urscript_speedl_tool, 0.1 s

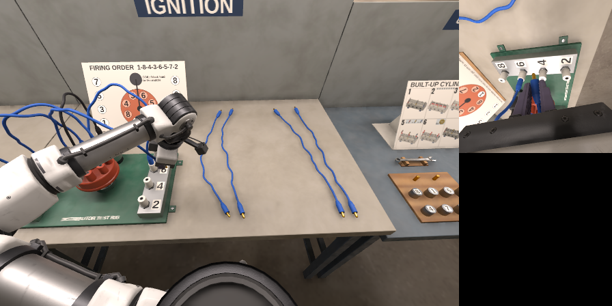R -198 466 397, -39 91 16, 7 20 -98, 15. Base. Head -2 47. Camera 634, 0 73 68, 100 0 0

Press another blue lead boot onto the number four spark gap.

speedl(in_tool([-0.044, 0.022, 0.046, -0.07, -0.69, 0.85]), a=5)
rq_move(255)
set_base([0.000, 0.000, 0.00])
set_head([0.00, 0.00])
